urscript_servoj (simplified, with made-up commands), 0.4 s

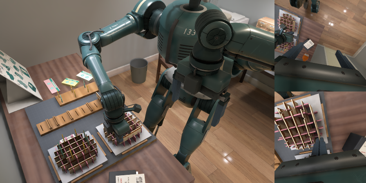R joints 84 6 -99 77 -88 80 -100, 450 35 80, -9 2 -100, 15 99 0, 1. L joints 132 58 -104 103 -63 106 -133, 395 284 383, 0 0 -100, 0 100 0, 110. Torso joints 393. Base. Camera 778 477 771, -53 -56 -64, -73 69 0
right: servoj([1.4720, 0.1077, -1.7260, 1.3521, -1.5436, 1.4011, -1.7480])
right: rq_move(252)
left: servoj([2.3118, 1.0056, -1.8107, 1.8050, -1.0944, 1.8581, -2.3186])
left: rq_move(0)
set_torso([0.393])
set_base([0.000, 0.000, 0.0000])

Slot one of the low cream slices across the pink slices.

right: servoj([1.4567, 0.1047, -1.7408, 1.3507, -1.5652, 1.3805, -1.7423])
right: rq_move(255)
